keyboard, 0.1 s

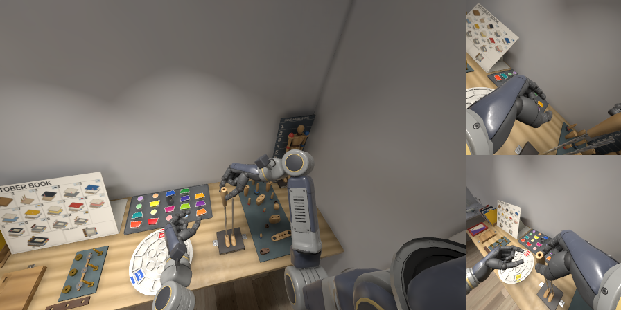R -24 468 328, -56 74 -37, -56 -1 83, 8, tips 15 30 124, 15 61 126, 7 45 63, -10 43 56, -22 42 51. L -134 556 293, 44 34 83, 88 0 -47, 17, tips 15 -24 124, 15 -69 126, 6 -43 75, -10 -40 66, -22 -39 60. Base. Camera 1634, 0 69 73, 100 0 0

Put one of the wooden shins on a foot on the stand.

R> f22 x8
